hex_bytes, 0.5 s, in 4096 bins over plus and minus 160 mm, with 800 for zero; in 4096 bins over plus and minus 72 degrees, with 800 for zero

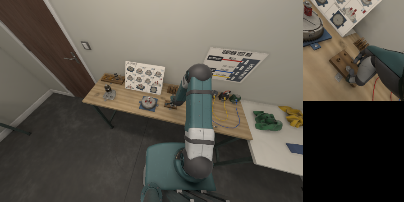R 196 825 562, 0 100 0, 7 0 100, 13, tips 17 27 106, 17 67 108, 7 44 74. Base. Head 1 54. Camera 876, 0 81 59, 100 0 0

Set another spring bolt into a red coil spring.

80080692B800800800DD5800800800800800800800800800800800800800800
